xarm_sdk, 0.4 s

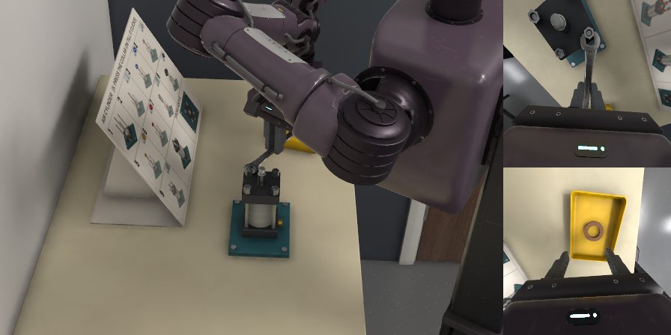R 448 -284 934, 0 0 -100, -91 -43 0, 70. L 385 -85 992, 0 0 -100, 99 -11 0, 12. Base. Camera -227 1002 1995, 40 -65 -65, -85 -53 2
right.set_servo_cartesian([448.2, -284.1, 934.4, -179.8, 0.1, -64.8])
right.set_gripper_position(543)
left.set_servo_cartesian([384.7, -85.3, 992.5, 179.8, 0.2, 83.9])
left.set_gripper_position(96)
base.move(0.0, 0.0, 0.0)

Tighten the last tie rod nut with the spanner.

right.set_servo_cartesian([448.2, -284.7, 934.3, -179.9, 0.0, -64.8])
left.set_servo_cartesian([372.7, -88.4, 1027.7, 179.7, 0.0, 83.2])
left.set_gripper_position(0)
base.move(0.4, -0.2, 0.0)
